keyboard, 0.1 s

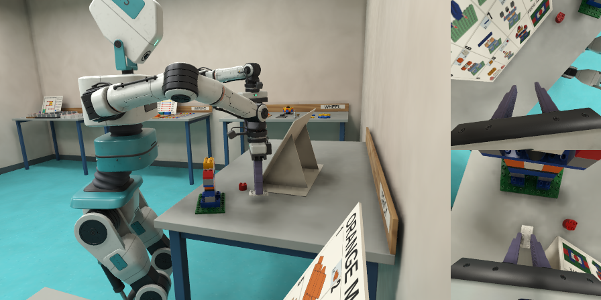R 96 367 988, 1 100 0, 2 0 100, 25. L 117 223 1385, 0 100 0, -91 0 -41, 48. Base. Camera 411, -1 22 97, 100 5 0

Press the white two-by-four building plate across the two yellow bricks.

R> a7 r21 q7 x25
